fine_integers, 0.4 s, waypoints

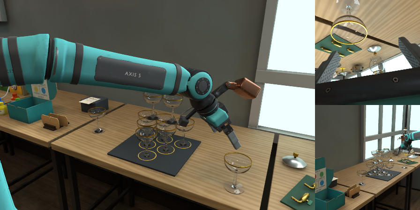R 655 -225 178, 51 -24 -83, 43 90 0, 110. Camera 6 -567 540, 66 66 -34, 71 -70 1
65527,-22500,17842,5626,24910,-1715,11000

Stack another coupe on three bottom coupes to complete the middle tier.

65208,-26901,14301,5557,24954,-1708,11000
